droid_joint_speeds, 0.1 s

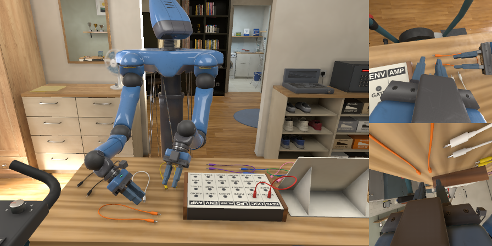R joints 3 48 53 49 -91 105, 729 -80 872, 16 75 -64, -98 21 0, 28. L joints -12 39 89 8 -86 -5, 734 39 943, 62 -28 -74, -36 -93 5, 28. Torso joints 537. Base. Camera 1498 93 1469, -94 0 -35, 0 100 1

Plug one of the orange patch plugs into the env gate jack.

[0.00, 0.00, 0.00, 0.00, 0.00, 0.00, 0.70, 0.00, 0.00, 0.00, 0.00, 0.00, 0.00, 0.70, 0.000, 0.000, 0.000, 0.00]
